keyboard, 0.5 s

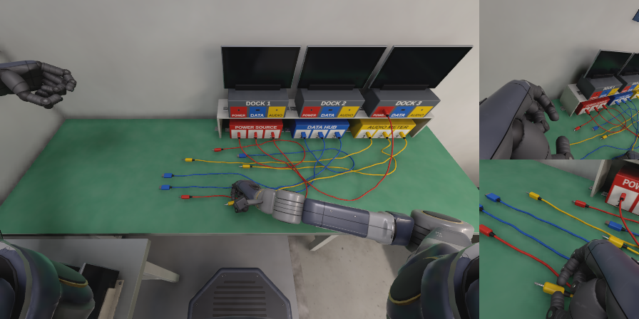R -20 609 263, -46 88 -11, -23 0 97, 2, tips 17 34 106, 18 58 108, 6 43 69, -10 41 61, -21 40 55. L -384 273 373, 82 56 -16, -19 0 -98, 12, tips 18 -28 107, 17 -66 108, 6 -43 74, -10 -40 66, -21 -39 59. Base. Head 0 54. Camera 1412, 0 81 59, 100 0 0

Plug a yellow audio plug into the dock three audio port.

R> f2 z3 index -1 3 0 middle 0 0 4 ring 0 -1 3 little 0 -1 3
